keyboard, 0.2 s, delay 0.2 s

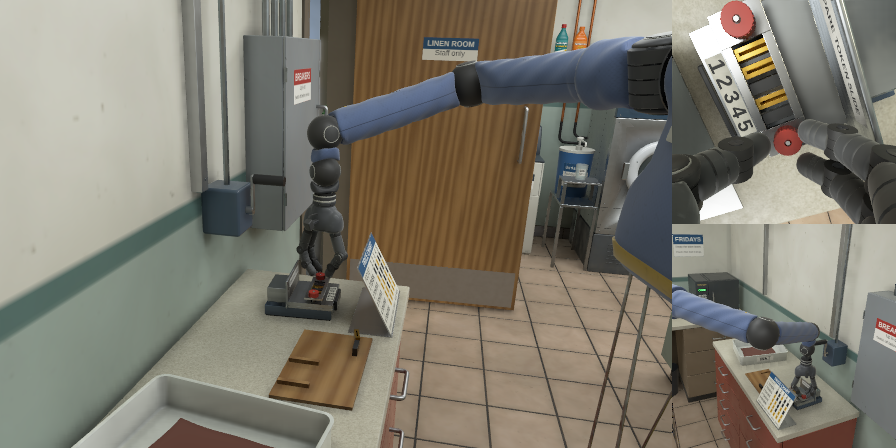R -20 556 1355, -1 100 0, -84 -1 54, 22, tips 0 -23 177, 15 21 178, -15 22 178. Camera 650, 1 30 95, 100 -3 0

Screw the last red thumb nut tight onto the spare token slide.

> r2 w1 q20 z2
